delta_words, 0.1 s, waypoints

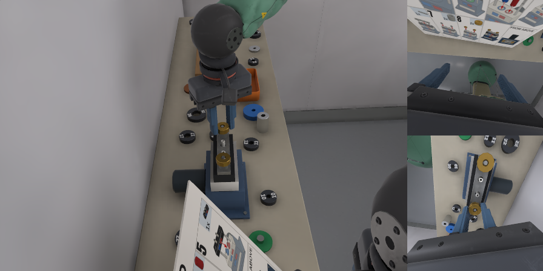R 3 475 548, 0 100 1, -92 0 -39, 26. L 135 400 116, 0 100 0, 17 0 99, 110. Camera 633, -5 67 74, 100 8 0

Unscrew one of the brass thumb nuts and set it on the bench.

R left 1 ccw 27 close 26 L right 0 tipaway 0
